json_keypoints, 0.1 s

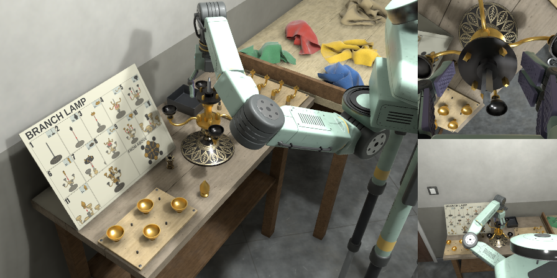R 660 -88 208, 1 1 -100, -97 -25 -1, 86. Base. Camera 405 1016 981, 17 -75 -64, -97 -24 2
{"arm": {"points": [658.8, -88.5, 328.3, 710.9, -74.7, 208.8, 608.7, -100.9, 207.8]}, "base": [0.0, 0.0, 0.000]}

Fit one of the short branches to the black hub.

{"arm": {"points": [658.9, -88.5, 331.3, 710.9, -74.7, 211.8, 608.7, -101.0, 210.9]}, "base": [0.0, 0.1, 0.000]}
